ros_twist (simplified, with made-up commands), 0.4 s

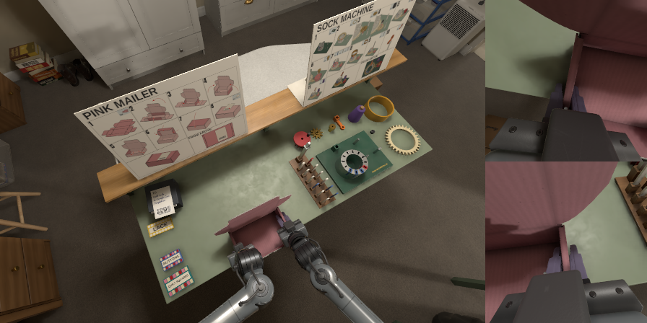R 342 -157 33, 67 25 -70, 45 -89 12, 16. L 208 15 28, 11 17 -98, 44 -89 -11, 15. Base. Head 0 68. Camera 217 0 943, 37 0 -93, 0 -100 0

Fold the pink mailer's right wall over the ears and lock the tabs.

right_twist: {linear: {x: 0.022, y: 0.027, z: 0.003}, angular: {x: 0.00, y: 0.01, z: -0.38}}
right_gripper: {position: 0.009}
left_twist: {linear: {x: 0.092, y: 0.069, z: 0.002}, angular: {x: 0.00, y: -0.01, z: -0.38}}
left_gripper: {position: 0.009}
cmd_vel: {linear: {x: 0.000, y: 0.000}, angular: {z: 0.000}}
head: {pan: 0.00, tilt: 0.00}
